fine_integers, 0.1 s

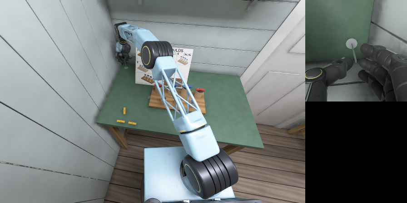R 961 404 70, 18 13 -98, 19 97 16, 10, tips 0 -17 176, 30 16 178, 0 16 178, -30 16 178. Base. Camera 13 200 745, 58 -3 -82, -5 -100 0
96107,40382,6961,3095,29533,2198,967,0,-1742,17569,3034,1645,17804,0,1555,17767,-3034,1604,17793,0,0,0

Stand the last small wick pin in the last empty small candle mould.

96030,40420,6186,3092,29517,2210,258,0,-1297,17568,3034,1144,17806,0,1242,17790,-3034,1103,17794,1,-2,-2
